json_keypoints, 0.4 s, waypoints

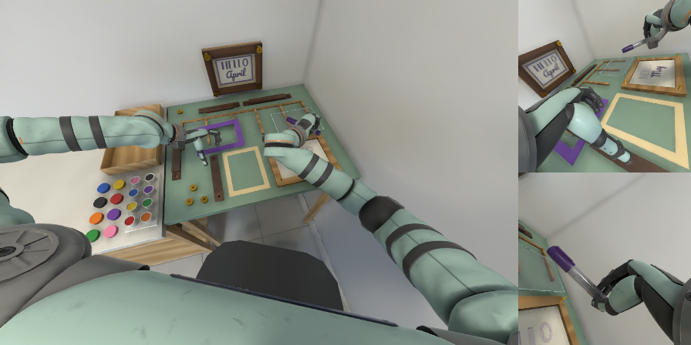R 561 -75 143, 47 -41 -78, 71 -36 61, 12, tips 12 26 104, 17 50 105, 4 51 105. L 436 234 112, -13 -43 -89, -97 26 2, 67, tips 13 11 103, 19 -67 88, 4 -71 94. Base. Head 10 53. Camera 119 15 571, 50 11 -86, 18 -98 -2
{"right": {"points": [505.3, -25.7, 236.7, 549.8, -69.7, 133.1, 572.7, -81.1, 152.7], "thumb": [12.3, 25.7, 104.1], "index": [17.4, 50.5, 105.0], "middle": [3.7, 50.6, 105.4]}, "left": {"points": [452.2, 285.3, 219.5, 394.2, 245.1, 113.0, 478.6, 222.6, 111.5], "thumb": [12.7, 10.7, 103.2], "index": [19.3, -67.4, 88.1], "middle": [4.4, -71.1, 93.6]}, "base": [0.0, 0.0, 0.000], "head": [0.180, 0.932]}

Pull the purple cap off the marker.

{"right": {"points": [464.3, 45.4, 261.0, 539.2, -0.4, 178.6, 553.0, 0.6, 193.0], "thumb": [13.5, 38.7, 100.2], "index": [16.8, 43.1, 102.9], "middle": [3.6, 44.5, 103.0]}, "left": {"points": [461.9, 281.2, 198.4, 400.5, 216.3, 107.1, 486.3, 200.8, 102.2], "thumb": [12.6, 10.5, 103.5], "index": [19.3, -67.3, 88.0], "middle": [4.4, -71.0, 93.5]}, "base": [0.0, 0.1, 0.000]}
